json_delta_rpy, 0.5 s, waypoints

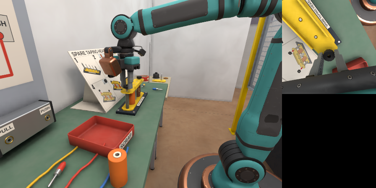R 559 -10 126, 0 0 -100, -89 45 0, 29. Camera 377 552 303, 19 -92 -35, -98 -21 0

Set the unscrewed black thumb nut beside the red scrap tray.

{"arm": {"position": {"x": -11.0, "y": 50.3, "z": 9.6}, "rotation": {"roll": -0.1, "pitch": 0.1, "yaw": -26.7}, "grip": 0.00}}
